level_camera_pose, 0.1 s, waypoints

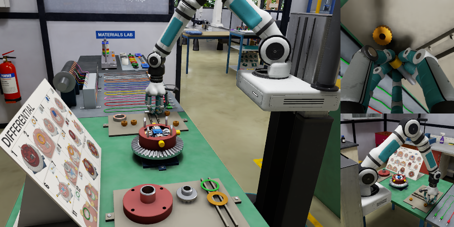R -56 490 1251, 0 100 0, -97 0 -25, 24, tips 0 -20 147, 15 -4 147, 12 16 147, -13 16 147, -15 -5 147. Base. Camera 513, 1 37 93, 100 -2 0
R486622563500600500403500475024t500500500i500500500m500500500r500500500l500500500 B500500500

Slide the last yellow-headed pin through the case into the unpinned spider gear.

R486622563500600500403500475007t500507496i490503494m492491494r507492495l510503494
